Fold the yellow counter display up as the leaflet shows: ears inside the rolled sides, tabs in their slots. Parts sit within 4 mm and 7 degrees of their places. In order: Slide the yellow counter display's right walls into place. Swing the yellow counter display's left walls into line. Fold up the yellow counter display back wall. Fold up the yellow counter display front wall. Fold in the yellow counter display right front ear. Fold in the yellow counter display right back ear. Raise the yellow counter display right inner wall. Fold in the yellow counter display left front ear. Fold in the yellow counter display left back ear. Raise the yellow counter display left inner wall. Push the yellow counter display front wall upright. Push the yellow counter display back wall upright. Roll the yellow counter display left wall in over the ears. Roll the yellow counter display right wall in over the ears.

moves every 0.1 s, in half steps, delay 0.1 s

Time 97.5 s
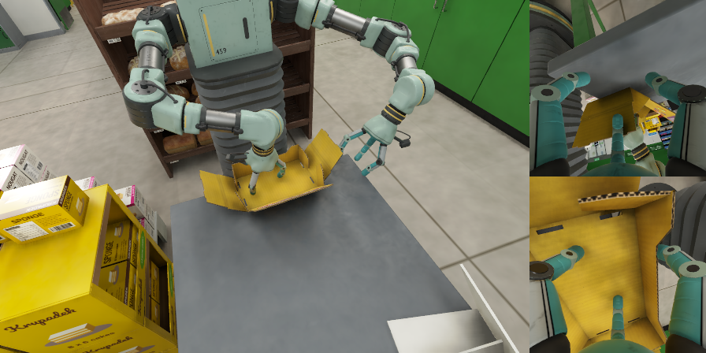C547 R481653394484596521539487591105t500441646i552529647m446532646e423576386 L553644395443580480539505408085t500551646i544475647m456475647e593592476

Rm485506498 L450486459490522524500
Rt500490499 L443490455494526525500
Ri496493500m487505498 L441492455496528526500
Rt500494500i496495500m493502500 L441496459497528522500
Rt500502500i493496500m505496501 L444500464499526518500
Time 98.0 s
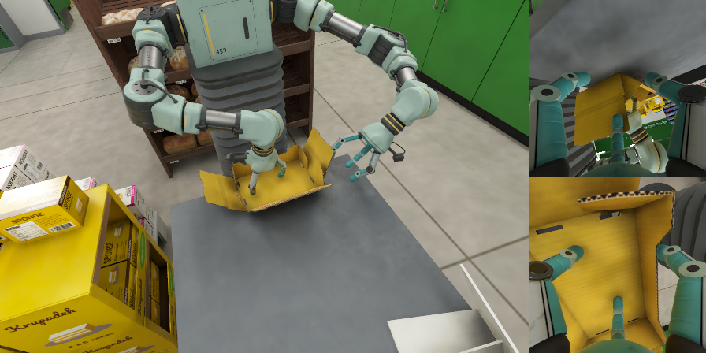C547 R481653394484596521539486591106t500440646i552529647m445533646e423576386 L544642388428568485524504403085t500551646i544475647m456474647e587595466

Rt500507501i489494500m512492501 L445504468498526514500m499500500
Rt500508501i488493500m513491501 L447508469498526512500
Ri489493500 L446510471498526508500
Rt500504501i492495501m509492502 L446512477496522505500
Rt500502501i494496501m504494502 L451510497491510508500
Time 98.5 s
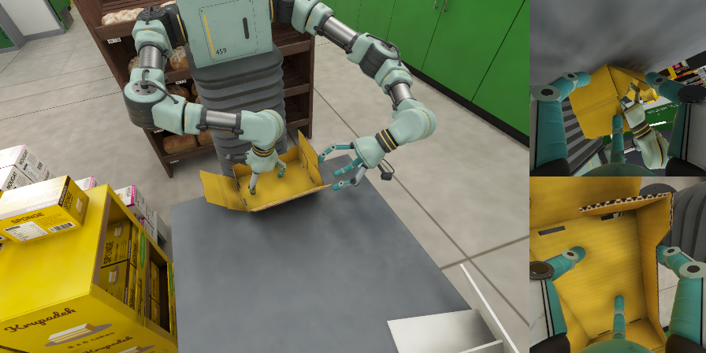C547 R481654393484596521540487591102t500443646i551530646m449533645e423576386 L534643381420560498506504400086t500551646i544475647m456474646e577596452

Rt500501501i496497501m502495502 L456506520488498511500
Rt500499500i497497500m501495501 L463502539485488516500m497500501
Rm500496501 L469500547485482516500
Rt500498500i498498500 L471498547486480512500
L471498546488478507500
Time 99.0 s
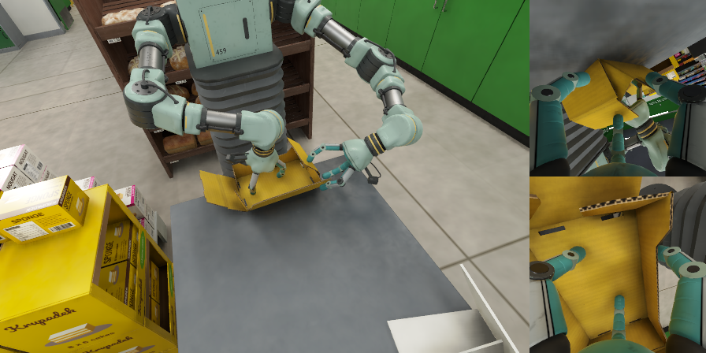C547 R481654393484596521540487591102t500443646i551530647m449533645e423576386 L526643384415553494505497400086t500551646i544475647m455475647e578602457

Ri499498500m499497501 L473496542489478501500
L475496540489478495500m501499500
Ri499499500 L476496530493476483500
L478498518496474472500t500498500
Rt500498501 L479498508499472462500i499501500m502499500
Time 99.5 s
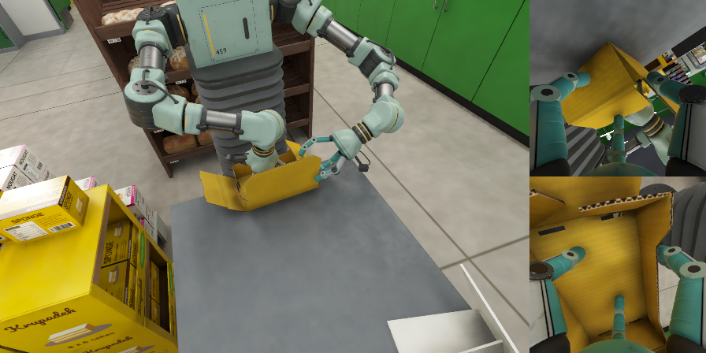C547 R481654393484596521540487591103t500443646i552531646m449533645e423576386 L522643391417552478519489402088t500553646i544475647m454475647e584607473

L480500504502470459500t500494500i494504500m506502500
Rm498497502 L482504503505472464500t500491500i490506499m511505499
L485508500509474469500m509505500
L488512498514478475500t500492499m507504499
L490514499517478478500i497501500m504502500
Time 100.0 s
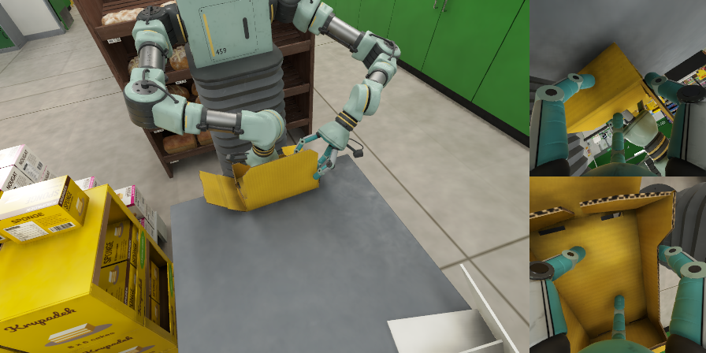C547 R481654393484596521540487591103t500443646i552531646m449533645e423576386 L519644392437570466533485407076t500549647i538479646m460477646e588603475

L492516500520476483500t500496500i499500500m501501500
L496514501520472489500t500498500i500499500m500500501
L498512501521470494500t500499500m499499500
L500510500520468496500i501498500
L502510501522466496500t500499500m499499500
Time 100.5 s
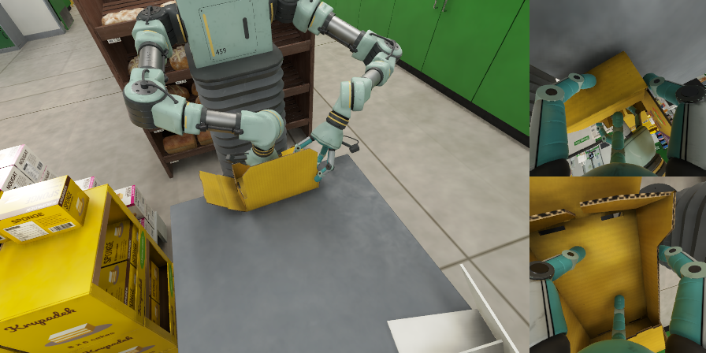C547 R481654393484596521540487591103t500443646i552531646m449533646e423576386 L519647392450580466546492412074t500547646i538480646m461478647e586601470

L502508501522466496500t500499500i501498501
L503506505521466492500t500501500i502498501m499499500
L501504509522466490500t500503500i505496500m497498500
L501500511521466486500t500504500i506496500m496498500
L498500512521464486500t500503500i506496500m496498500
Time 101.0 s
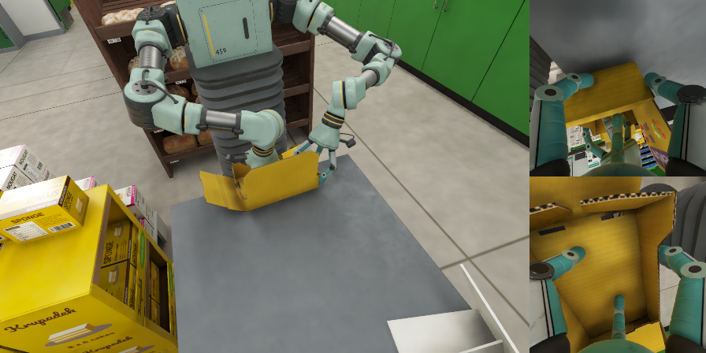C547 R481654393484596521540487591104t500443646i553532646m449533646e423576386 L520648392460586468564502424081t500550647i540477647m458475646e585601467

L498500512522464484500m497499500
L500500513522464484500e486480462
L500500513524466484500e485478460
L500500513524466484500e482478457
L500502513526466485500m501502501
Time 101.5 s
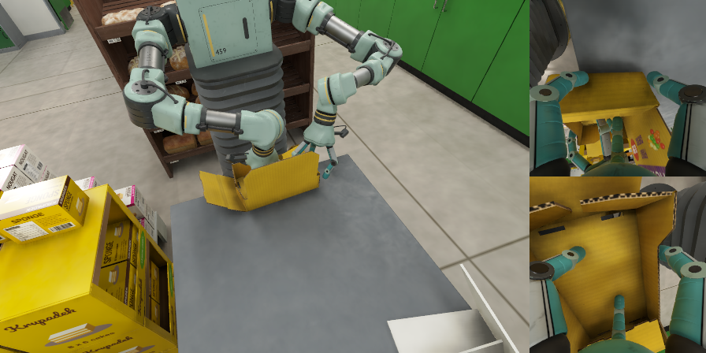C547 R481654393484597521540487591104t500443646i553532646m449533646e423576386 L520649395476593474581505441092t500553647i546473647m452472646e583598461

L503504511528468484500m502502501
L503504511532468485500m503503501
L503506511534470485500m504504501
L503506511532472485500m504505501
L503506509527476485500m505506500
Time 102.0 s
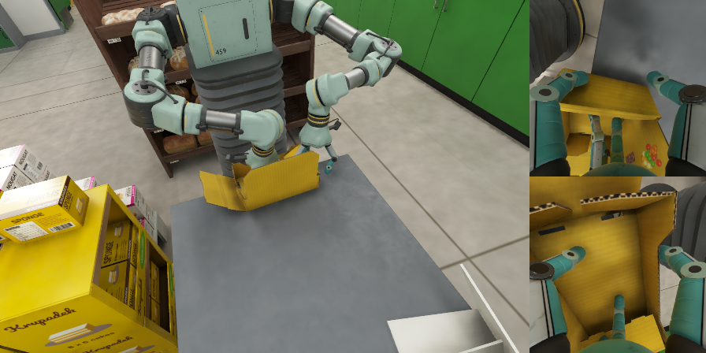C547 R481654393484597521540487591104t500443646i553532646m449533646e423576386 L521649398489599488592506461093t500553647i546473647m451470647e579594453

L505504510525478487500m505507500
L506504508525478487500
L508506509529476486500m505507500
L506506508531476487500
L505506506524480491500m505507500
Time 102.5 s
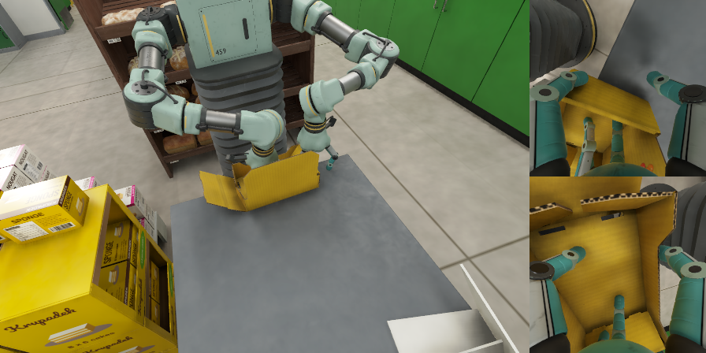C547 R481654393484597521540487591104t500443646i553532646m449533646e423576386 L522651400498600505597503477092t500553647i546473647m452472647e574591446

L503502503m505505500
L501502502507494498500
hold
Lm504503499
Li499499500m504502499
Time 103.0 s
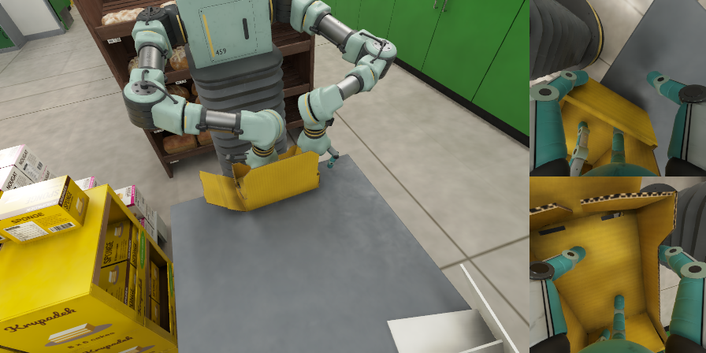C547 R481654393484597521540487591104t500443646i553532646m449533646e423576386 L523651401501599516599501485090t500553647i547474647m454475647e571590443

hold
R495526503 L502500507504486499500m503502500
L507500512507474498500m503502500
R495528503 L508502515507468498500m503501500
L508502515505470497500i499497500
L509502513505474497500m506506501
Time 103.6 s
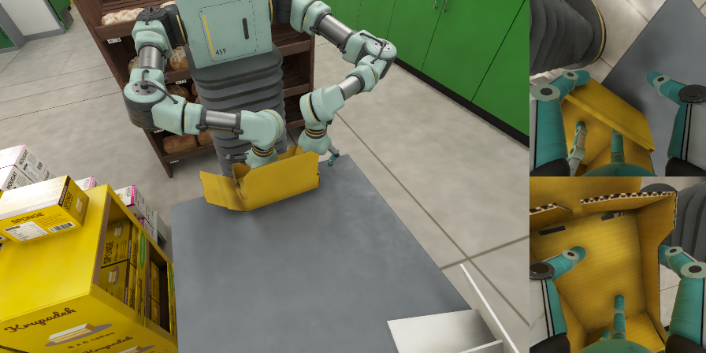C547 R481654393484597521540487591104t500443646i553532646m449533646e423576386 L524651403500598518600501494091t500553647i546476647m452470646e572590443

L509502513505476497500i500494499m507509501
L509502513501476498500i501493499m509511501
L510500516497474497500i502491499m511513501
L508498515490474497500i503490500m511519501
R493528504 L508494515485478495500i503489500m512522501
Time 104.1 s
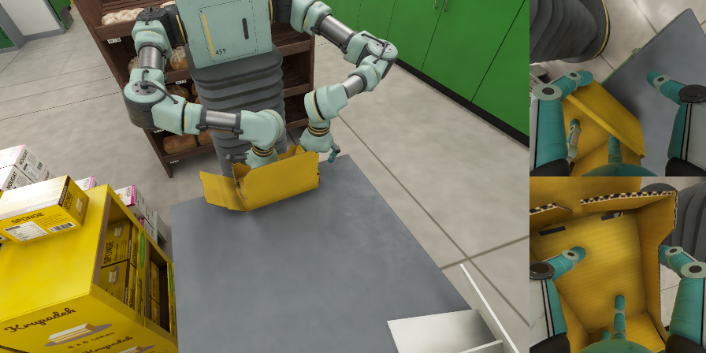C547 R481654393484597520540487591104t500443646i553532646m450534646e423576386 L525651405497598517600502508094t500553647i544478646m450461645e574592446

L507492511481482494500i503489500m511524501
L504492507481486494500i502488499m511524500
L501492504485488493500m510521499
L501492502491492495500i502490499m510520498
L500498494505498497500i502490499
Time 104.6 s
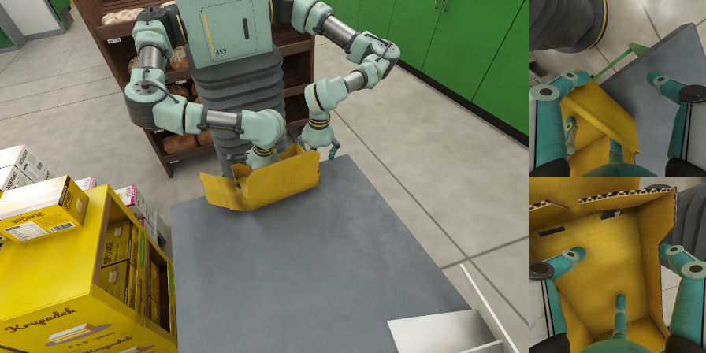C547 R481654393484597520538488592104t500444646i555531646m451535646e424576386 L525651407497600508599501516091t500553647i546475647m455468648e577594451

L499504489519504500500m509521497
L500506485527506502500m508521497
L500508487529504503500m507521497
L501508490523502501500i498491499m505521497
L502506492517498499500i497491500m504520498
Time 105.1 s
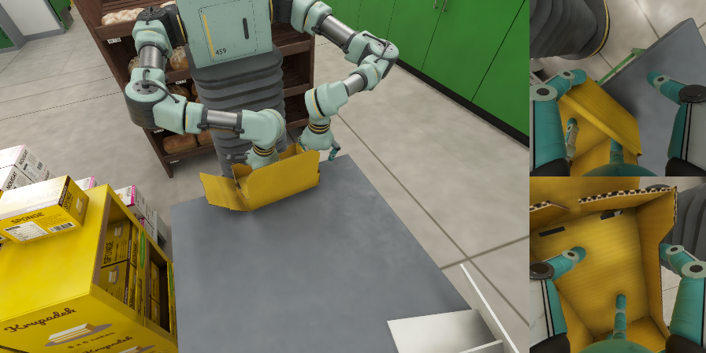C547 R481654393484597520538488592104t500444646i555531646m451535646e424576386 L525651406497599517599501511091t500553647i549473646m458473646e574593447

Li496492500m503519499
Li495492500m502518499
Li493492499m501517499
Lm501517500
Li492492500m500516500
Li492492500
L503502497503494497500m500516500
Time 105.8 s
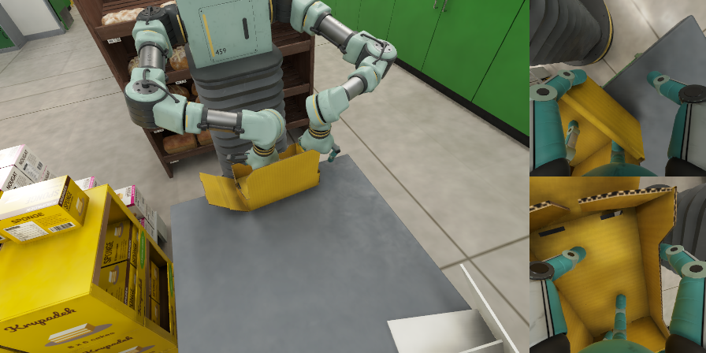C547 R481654393484597520538488592104t500444646i555531646m451535646e424576386 L525652406496597523600502508090t500553647i549473647m456475646e572592445

L498500501497496495500i492492500
L493498508493498496500i491493499m500515500
L495498511493490496500
L500500513497482497500m501513499
L502500513497474497500m503512499
L504498514493470496500i498490500m504512499
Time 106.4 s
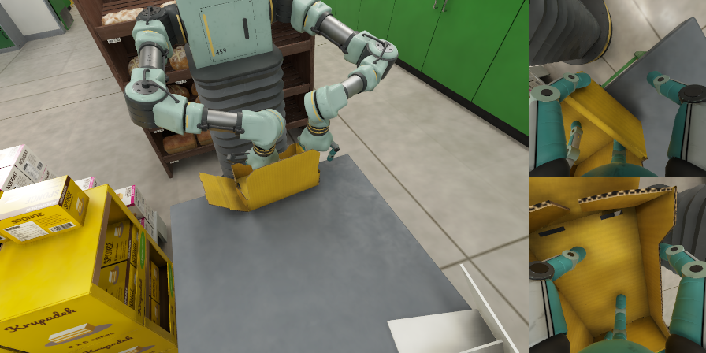C547 R481654393483597520538488592104t500444646i555531646m452535646e424576386 L524651407496598520600502509088t500553647i542475646m451476647e574592446

L504496514488472492500i500489500m506513499
L505494512482474490500i502488500m508515498
L503490509478480491500i504488500m510517498
L502488507476482490500i504488500m510520498
L501488502478486491500i504488499m511522497
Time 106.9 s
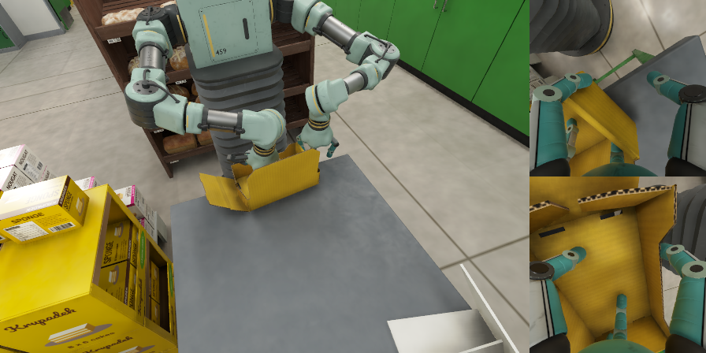C547 R481654393483597520538488592104t500444646i556531646m453536646e424576386 L525651409496599513598502521092t500553647i541475647m449468647e577595451

R489526501 Li504488499m511523497
L501496496497492495500i505488499m511524497
L502498494507496498500m511525496
L501502490515500500500i504489498m511526496
L501504490518500501500m511526496
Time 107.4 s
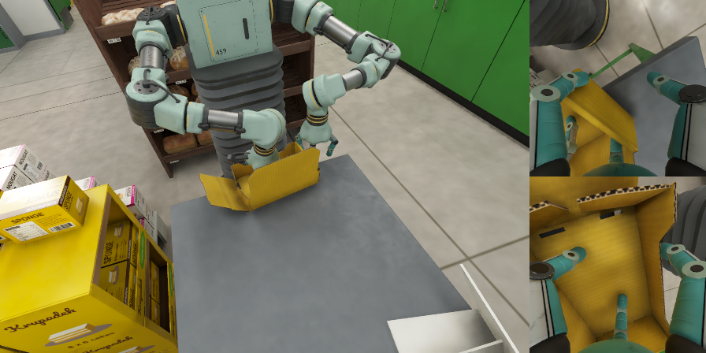C547 R481654394483597519537488592104t500444646i556531646m454537646e424576386 L525651409497600507598501521093t500553647i546474647m453468646e578595452

L501506490522500503500i502489498m510526496
L503508490527498502500m509526497
L502508492523496501500i499489499
L504508495519496500500i498489499
Li496489499m508524498
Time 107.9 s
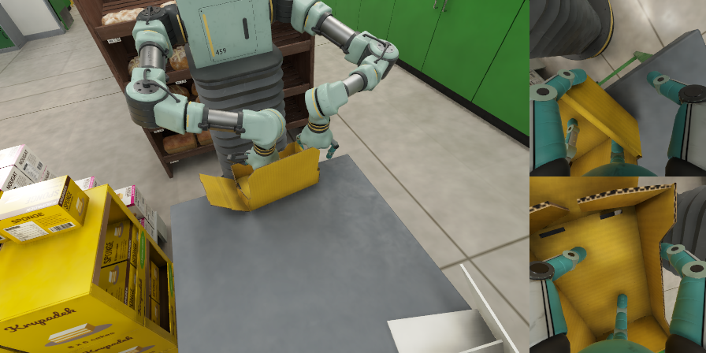C547 R481654394483597519537488592104t500444646i556532646m454537646e424576386 L524652408495598519599502516092t500553647i550473646m455473645e575593448

L505504497m508523499
Li494489499
Lm508522500
Li493489499
Li493490499m507521499
L504502499i492490499m507521499
L498500506499490496500i492490499
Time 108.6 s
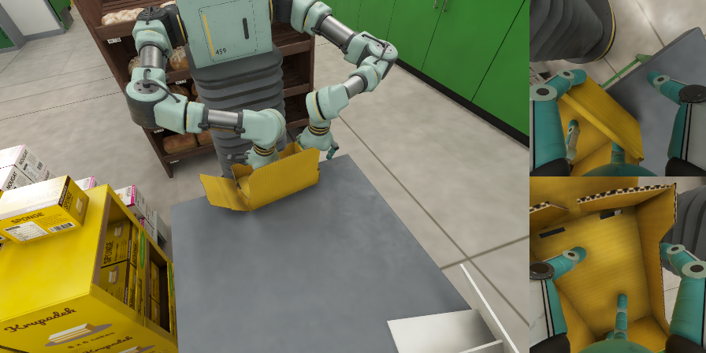C547 R481654394483597519537488592104t500444646i556532646m454537646e424576386 L524652408495598521599502514091t500553647i549473646m454475646e574593447

L495498511495490494500i491490500m507520499
L496500513495486494500
L498502512499482496500
L500502513499476496500i495488499m511519498
L504500514495472494500i497487499
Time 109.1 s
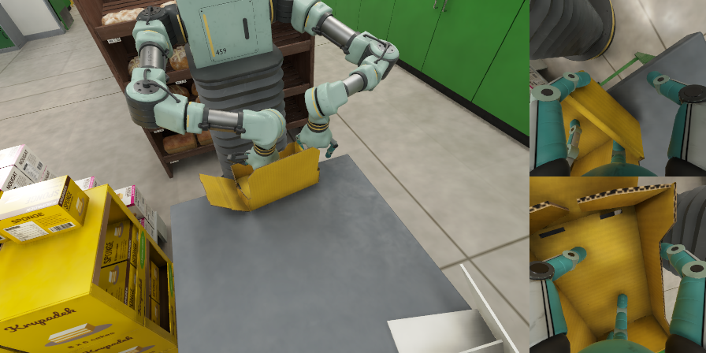C547 R481654394483597520537488592104t500444646i556532646m454537646e424576386 L524651409494598518599502517090t500553647i543475647m450474648e575594449

L504498514490472491500m513520497
L504496514485474489500i499486499m514521497
L503492511479478487500i499486499m515523496
L501488509473480487500i499486499m515526496
L503486503476484489500i499486499m515527495
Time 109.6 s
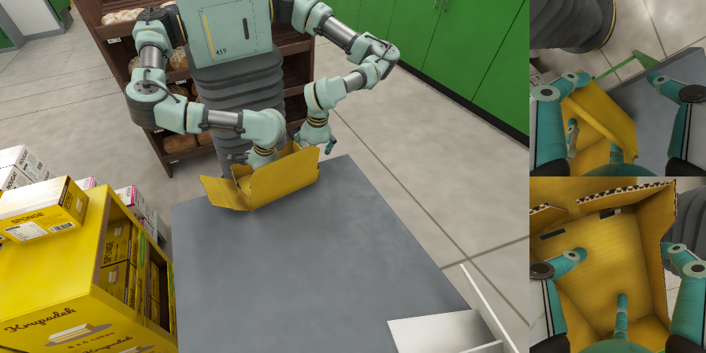C547 R481654394483597519536488592104t500445646i558532646m454537646e424576386 L524651412495599511597502526092t500553647i544474647m452468647e578596452

Li499486499
L503494497497490495500i500486499m514528495
L502498492507494498500m514529494
L503502490516496501500m514530494
L504504489520498502500i499487499m514530494
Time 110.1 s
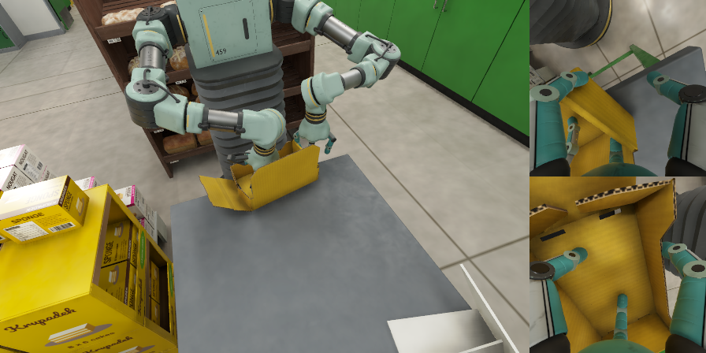C547 R481654394483597519536488592104t500446646i558532646m454537646e424576386 L524651412497600507597502526092t500553647i546473647m455469647e579596454

L504506489524498503500m513530494
L504508489526496504500m512530494
L505510491525494501500i496488498m511530495
L504508495519492500500i495488498m509529496
L506506495i493488498
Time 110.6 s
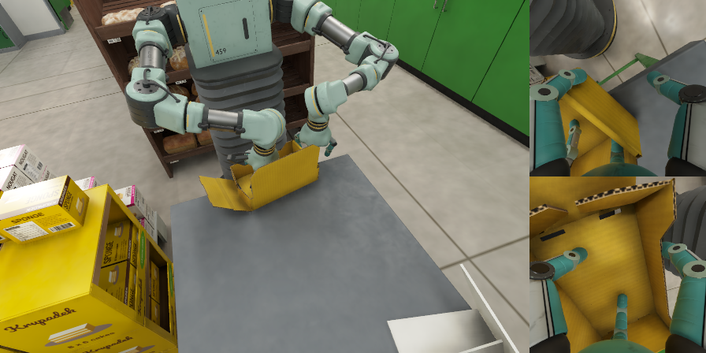C547 R481654394483597519536488592104t500446646i558532646m454537646e424576386 L523652410494598519598502520090t500553647i549473647m457474644e576595450

Lm508527497
L507504498509488497500i493487499m508527498
Li493487499m507527498
Li492487499m507526499
Lm506526499
Lt500503500i495485499m503525499
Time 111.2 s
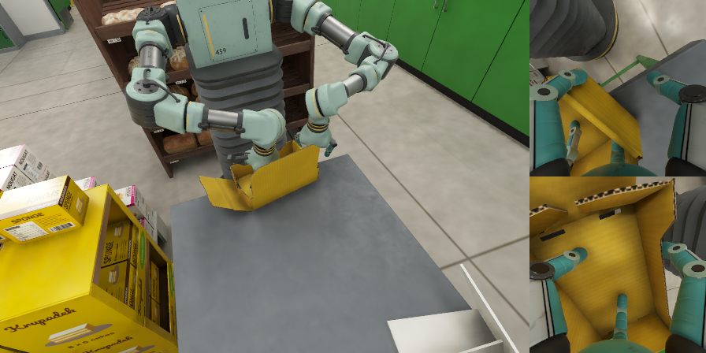C547 R481654394483597519536488592104t500446646i558532646m454537646e424576386 L523652411493598521598502520090t500553647i548473646m456475646e575594449

L504504501506492495500m502524499
L500502506502496494500t500503500
L497502510499500496500m502523499
L494502513497502495500i497486498m502522499
L495500509495508494500i499487498
L495500503494514494500i501487498m504520498
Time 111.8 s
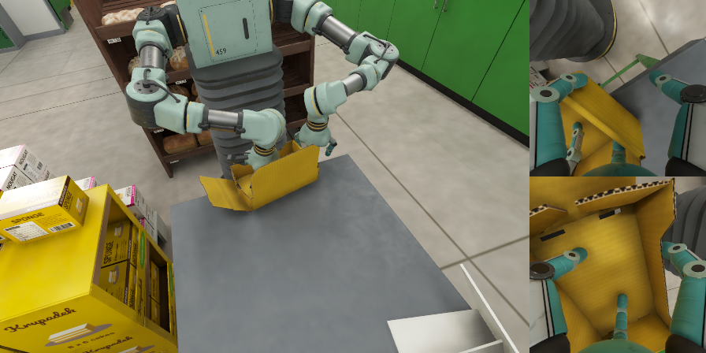C547 R481654394483597519536488592104t500446646i558532646m454537646e424576386 L523651411494598519599503516093t500556647i543470647m451476648e576594449

L495498496492518493500i503487498m504519497
L496494493489520495500i504488498m506515498
L497476491485520495500i505490499m506511498
L499454491482518497500i505493499m506508498
L499426496480510498500i504496499m506505499
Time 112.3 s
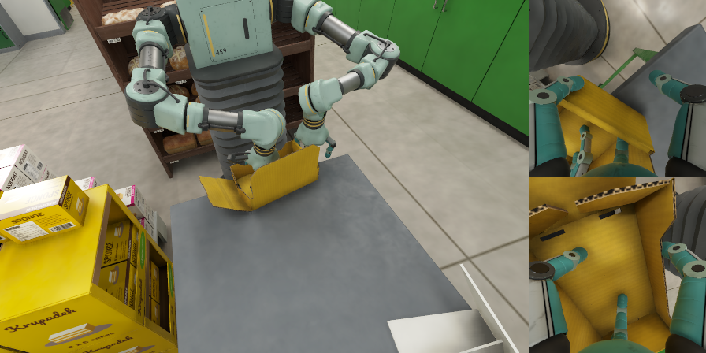C547 R481654394483597519537488592104t500446646i558532646m454537646e424576386 L522651411499599513600501502095t500556647i544463646m450485647e576593449

L499410497481498500500i502499499m504501499
L499420502485482502500i501501500m503499500
L501444503489468503500i501505501m502497500
L501470503492458506500i500509501m498492500
L501488503496454507500i500510501m497488501
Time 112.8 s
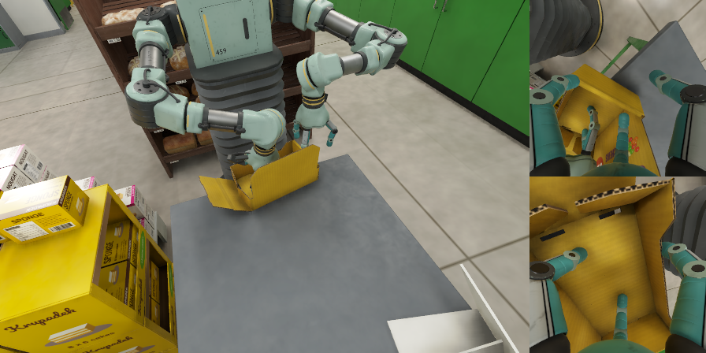C547 R481654394483597519537488592104t500445646i558532646m454537646e424576386 L523637410499600501600501504095t500556647i549462646m454485646e580586450

L502498501498452508500m497489500
L502504501498452508500
L502512501498454508500
L500520500498460508500
L498524499498472506500
